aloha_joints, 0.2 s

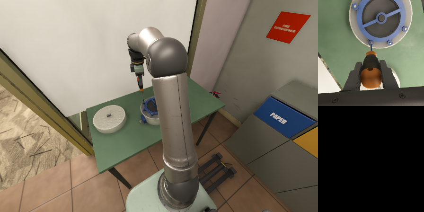R joints 14 25 6 82 -3 73 100, 580 -96 300, 0 0 -100, -95 31 0, 31. Torso joints 512. Base. Camera 2 110 723, 59 -34 -73, -50 -86 0
[0.250, 0.434, 0.105, 1.432, -0.047, 1.279, 1.747, 0.28, 0.512, 0.000, 0.000, 0.000]

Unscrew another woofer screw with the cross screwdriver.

[0.245, 0.439, 0.097, 1.438, -0.044, 1.269, 2.002, 0.19, 0.512, 0.000, 0.000, 0.000]
